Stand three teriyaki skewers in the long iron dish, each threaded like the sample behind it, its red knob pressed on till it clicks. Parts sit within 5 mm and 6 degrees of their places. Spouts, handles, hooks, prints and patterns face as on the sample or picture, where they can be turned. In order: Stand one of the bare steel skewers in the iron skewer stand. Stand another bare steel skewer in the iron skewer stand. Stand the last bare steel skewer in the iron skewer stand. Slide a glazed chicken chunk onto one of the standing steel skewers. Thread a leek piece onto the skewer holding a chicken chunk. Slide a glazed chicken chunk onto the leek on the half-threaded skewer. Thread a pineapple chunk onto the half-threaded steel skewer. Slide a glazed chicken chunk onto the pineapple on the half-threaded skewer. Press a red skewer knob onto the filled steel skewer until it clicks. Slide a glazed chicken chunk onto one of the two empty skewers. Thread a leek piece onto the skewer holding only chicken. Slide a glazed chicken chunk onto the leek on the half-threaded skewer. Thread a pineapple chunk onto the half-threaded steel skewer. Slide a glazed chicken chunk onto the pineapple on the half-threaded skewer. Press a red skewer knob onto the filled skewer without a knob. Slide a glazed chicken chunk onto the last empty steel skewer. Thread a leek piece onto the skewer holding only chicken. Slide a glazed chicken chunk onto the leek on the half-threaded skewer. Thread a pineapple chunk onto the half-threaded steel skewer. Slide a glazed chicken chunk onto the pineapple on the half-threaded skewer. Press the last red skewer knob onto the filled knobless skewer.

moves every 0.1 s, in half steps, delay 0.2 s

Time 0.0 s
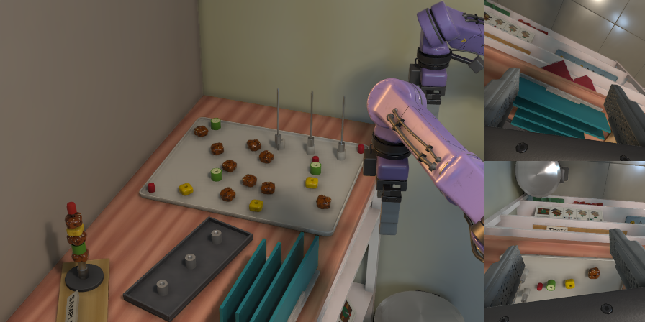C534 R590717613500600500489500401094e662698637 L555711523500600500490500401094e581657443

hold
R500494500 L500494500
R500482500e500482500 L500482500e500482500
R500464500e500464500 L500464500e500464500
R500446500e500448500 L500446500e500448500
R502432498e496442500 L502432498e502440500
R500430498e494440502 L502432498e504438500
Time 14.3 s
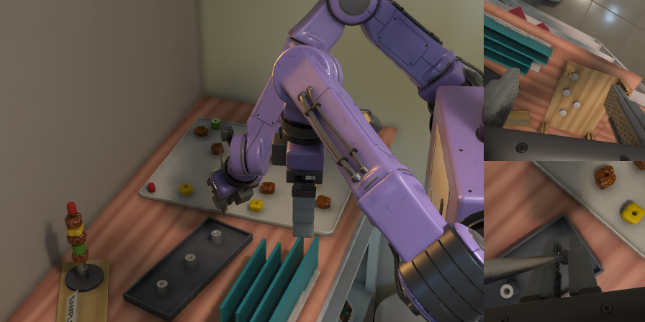C534 R478746576469584545582499557014e539635578 L516673477500600500490500401094e550637402

R445504360500466500500
R444504360498466500500
R443506366498468502500
R443506380498470502500e472550457
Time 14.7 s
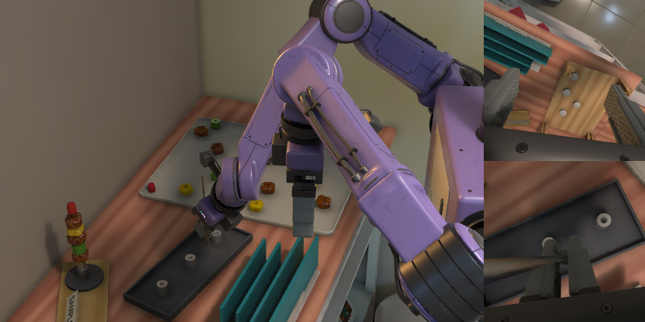C534 R471746556463584540572499569014e536639571 L516673477500600500490500401094e550637402

R443510414500474502500
R448514452500480500500
R461512480498486500500
hold
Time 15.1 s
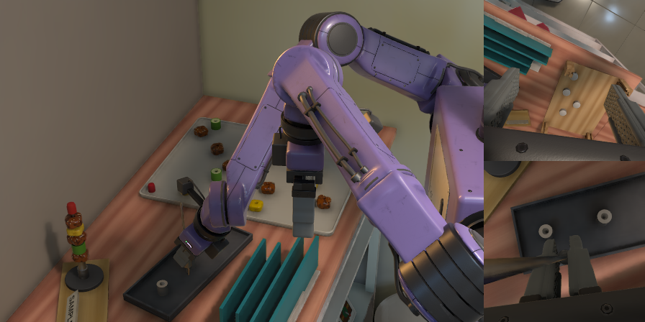C534 R462747537457584533560499580014e532647563 L516673477500600500490500401094e550637402

hold
R498498502500500502500
hold
hold
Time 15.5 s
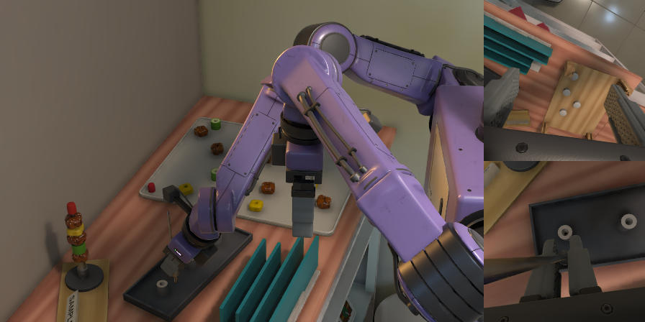C534 R457749534455584529555500584014e530650563 L516673477500600500490500401094e550637402

hold
R481504513
R465508525
R457516528
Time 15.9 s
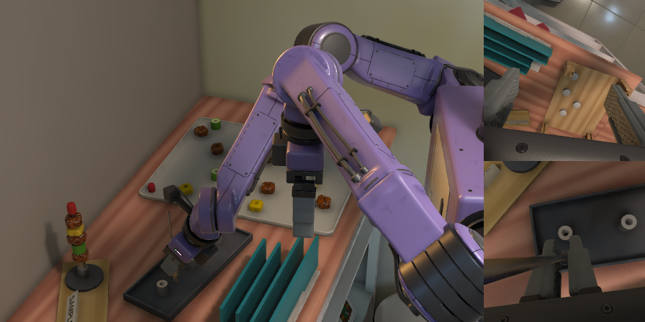C534 R457749534455584530555500584014e530650563 L516673477500600500490500401094e550637402

R459520526
R471522517
R486520509
R496522504
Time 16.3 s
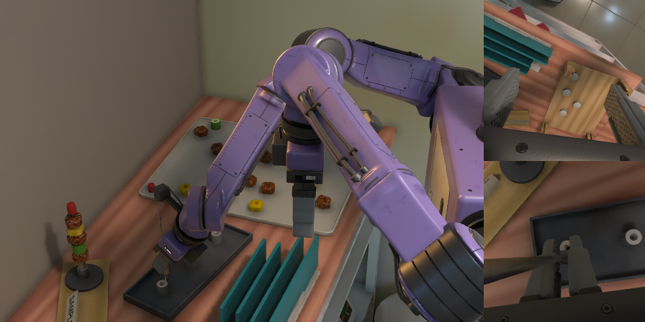C534 R452751538455584530555500584014e528654564 L516673477500600500490500401094e550637402

R500524500
R500532500
R502538500 L500500500
R500532500
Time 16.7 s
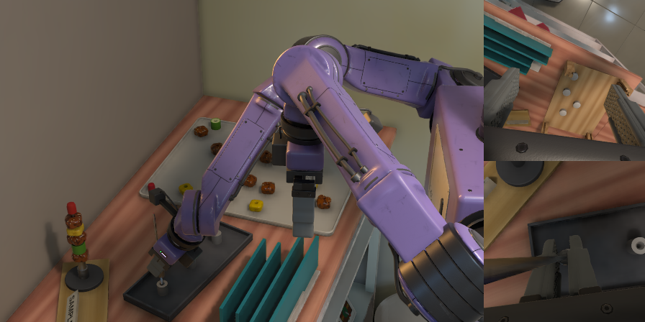C534 R450754539455584530555500584014e527657564 L516673477500600500490500401094e550637402

hold
hold
hold
hold
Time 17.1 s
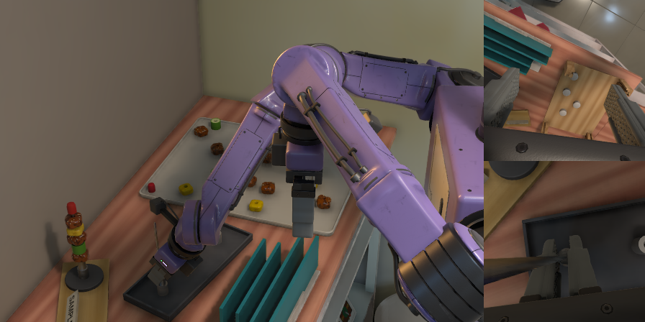C534 R449759539455584530555500584014e526660563 L516673477500600500490500401094e550637402

hold
R502502500500500498528
hold
hold
hold
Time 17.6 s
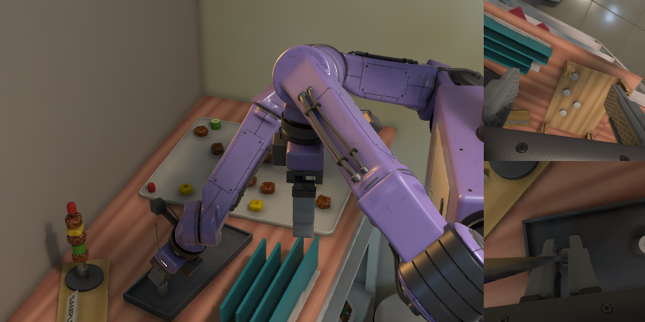C534 R450759539454584530555500584016e526660563 L516673477500600500490500401094e550637402

R508496496
R523488487e506484500
R547478482500502502500e514462497
R575466487500508500500
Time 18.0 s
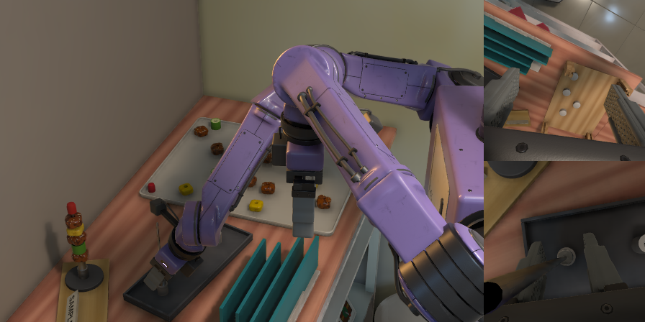C534 R450760539455584530555500584042e526660563 L516673477500600500490500401094e550637402

R595462516500518500500
R604464554500528500500
R604470592500536500500
R597476618500538500500e541428538
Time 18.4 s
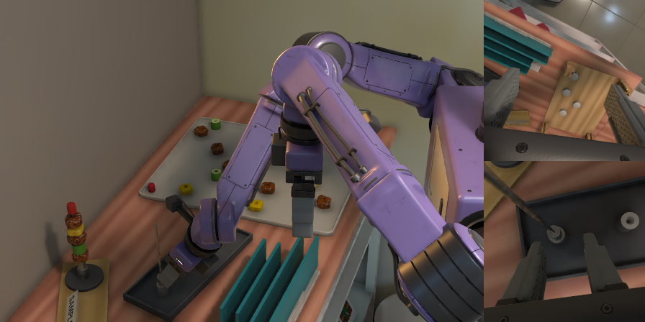C534 R459755537455584531558500582042e529652562 L516673477500600500490500401094e550637402

R591482632500540498500e538438548
R587486638502540498500e536446551
R585486639502540498500e536452551
R583488639502540498500e536456551
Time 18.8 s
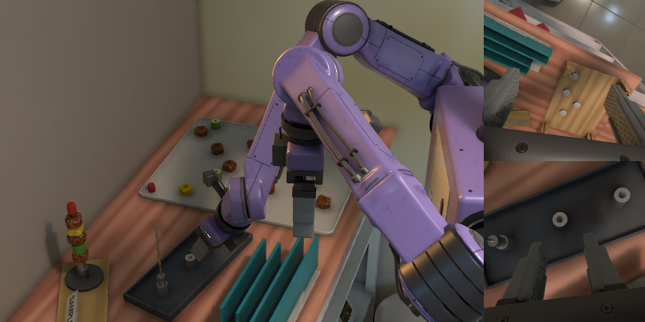C534 R476751555463584540574501568042e537638569 L516673477500600500490500401094e550637402

R581488639500542498500e538462554
R578490641500542500500e538466556
R578490643500542500500e538470556
R578490641500540500500e540474558
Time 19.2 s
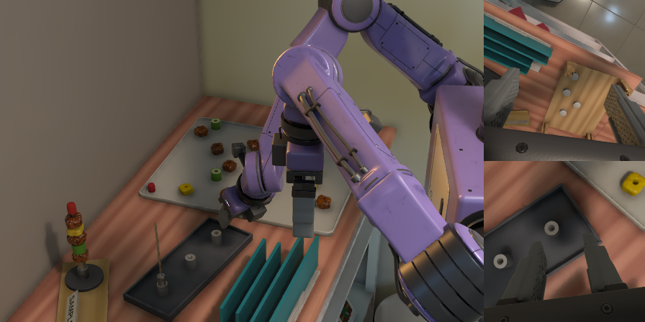C534 R489749577472584547586500550042e543631577 L516673477500600500490500401094e550637402

R578490641502540498500e540478558
R576490641502540498500e540482560
R576492641502540498500e540486560
R576492641500540500500e542488562
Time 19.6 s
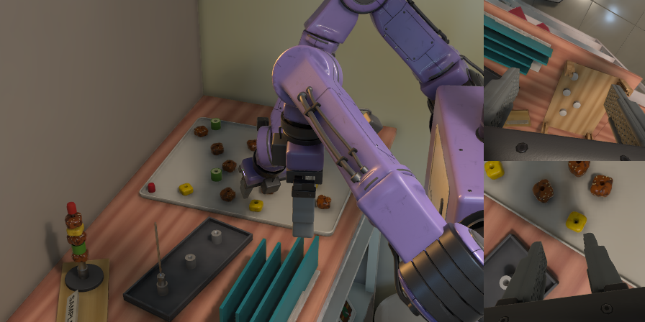C534 R501747599483584552595500531042e549627587 L516673477500600500490500401094e550637402

R576494641500540500500e542492562
R576494641500540500500e542496560
R574496641502540498500e540500560
R574498641502540498500e538506558
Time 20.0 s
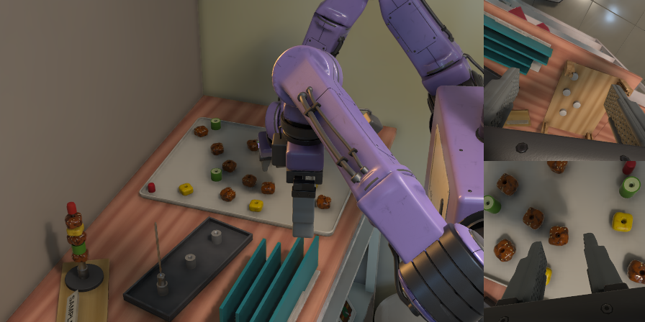C534 R511746618493584554599500512042e554626594 L516673477500600500490500401094e550637402

R573502639502538498500e532512557
R571510635502538500500e526518557
R559520620502534500500
R546530598502528500500
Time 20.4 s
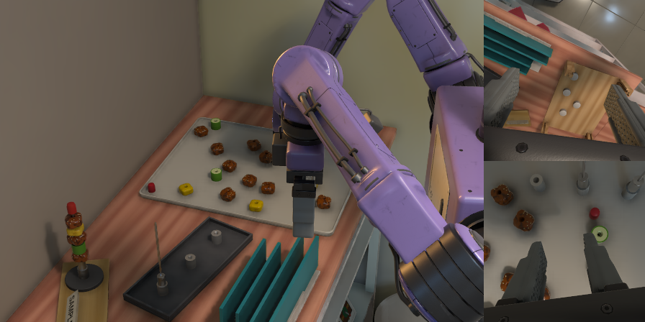C534 R524746643506584554599500488042e562627606 L516673477500600500490500401094e550637402

R529530569502520500500
R516522541
R505510518500506500500
hold
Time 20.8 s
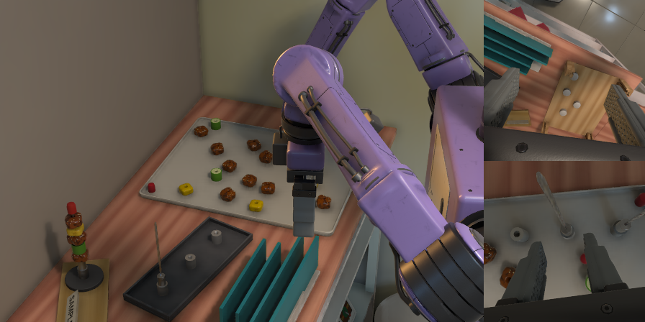C534 R531750657514584552597500474042e561631612 L516673477500600500490500401094e550637402

hold
hold
R500500500
R502506504500500500495
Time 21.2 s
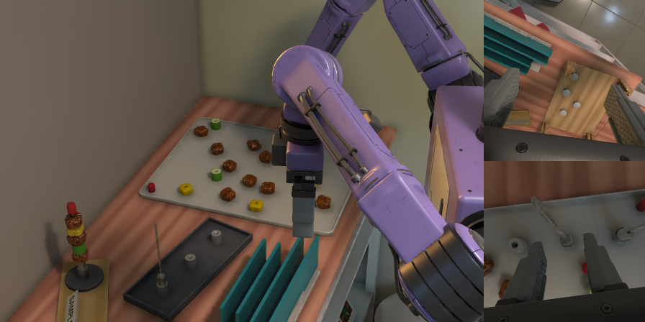C534 R531751659515584552596500472042e561632613 L516673477500600500490500401094e550637402

R504518510
R507530518
R509542524e483532521
R509544526e483534523
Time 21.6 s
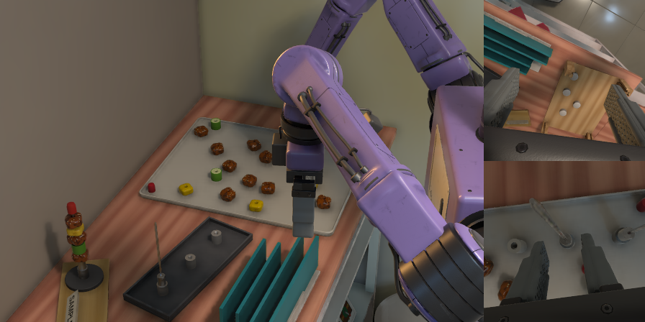C534 R532752660515584552596500472037e560633613 L516673477500600500490500401094e550637402

R507538522e487530520
R505526516e489522514
R504514508e494512508
Re498506504
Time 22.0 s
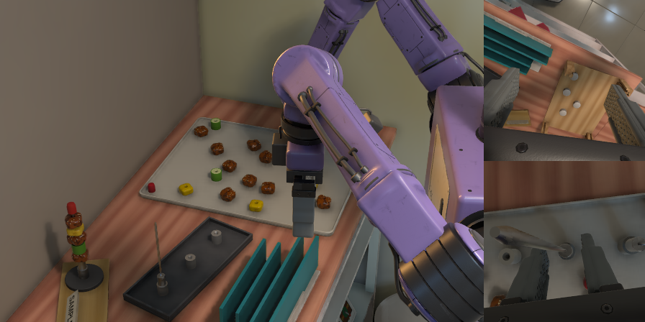C534 R533759664515584552596500472037e558638617 L516673477500600500490500401094e550637402

hold
hold
hold
R500500500500500500463
hold
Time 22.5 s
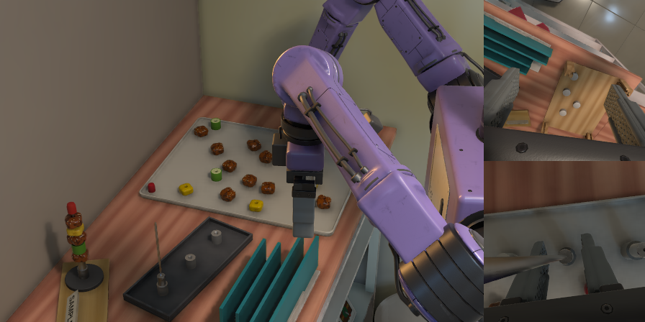C534 R533760664515584552596500472037e557639617 L516673477500600500490500401094e550637402

hold
hold
R500496500
R500482500
R498460498500498500500
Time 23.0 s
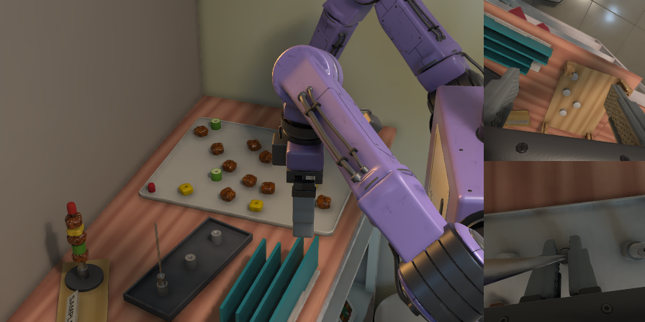C534 R533760664515584552596500472014e557639617 L516673477500600500490500401094e550637402

R493436486502492500500
R483422467502482500500e543444470
R465430433500472500500
R450450402500464498500
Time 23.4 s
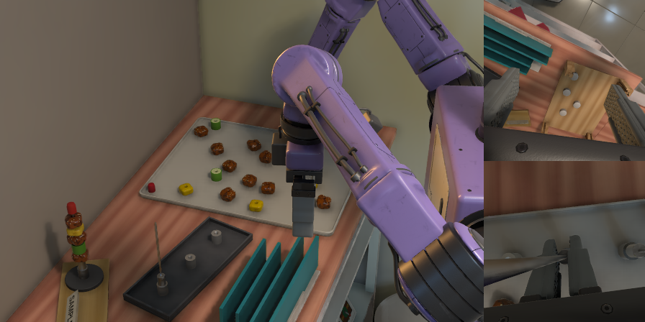C534 R533756664515584553596500473014e560636615 L516673477500600500490500401094e550637402

R439472379500460498500e490468446
R431486367500460500500e480476445
R429494363498458500500e476484447
R429496363498458500500e472488447
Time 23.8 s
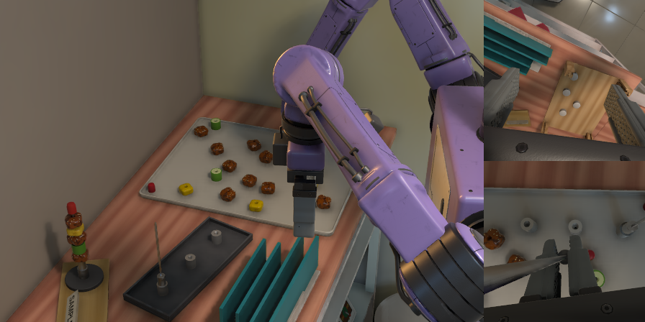C534 R526746651506584555600500490014e563628608 L517673477500600500490500401094e550637402

R431498361498458500500e468492447
R431500361498458500500e466496447
R430502359500458500500e466502449
R430504359498458500500e464506449
